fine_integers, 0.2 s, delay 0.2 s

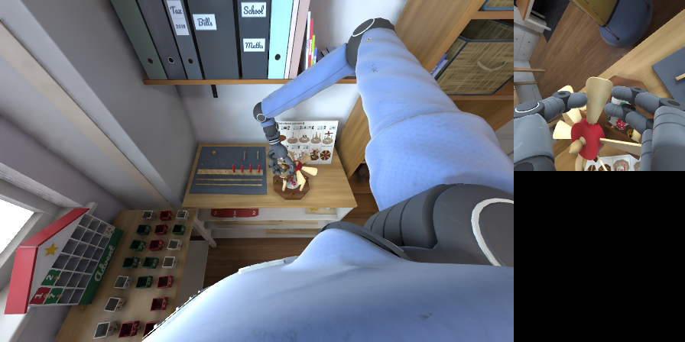R 576 -394 201, -56 -11 -82, 72 42 -55, 31, tips 0 -30 159, 15 28 161, -15 19 161. Base. Head -23 53. Camera 126 -37 972, 55 -23 -80, -39 -92 0
57578,-39428,20144,-13819,-22532,5635,3107,0,-3006,15935,1517,2769,16095,-1517,1933,16073,0,0,0,-4032,9263

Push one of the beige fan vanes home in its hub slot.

57538,-39442,20116,-13814,-22533,5627,1654,0,-2451,15729,1517,2170,15795,-1517,1637,15944,-3,0,3,-4008,9247
